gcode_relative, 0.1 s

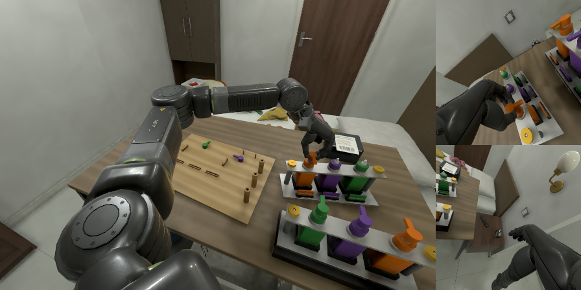R 362 -335 1191, 0 0 -100, 100 0 0, 96, tips 15 -12 123, 21 106 124, 4 106 125, -13 107 122, -28 104 102. L 545 249 1010, 3 1 -100, -74 67 -2, 15, tips 17 -32 124, 25 -61 125, 7 -62 125, -10 -43 56, -22 -42 51. Base. Head 54 37. Camera 59 70 1398, 45 65 -62, 81 -59 -3

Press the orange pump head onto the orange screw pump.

T2 G91 G1 X0.0 Y0.0 Z0.0 A0.0 B0.0 C0.0 S0.3
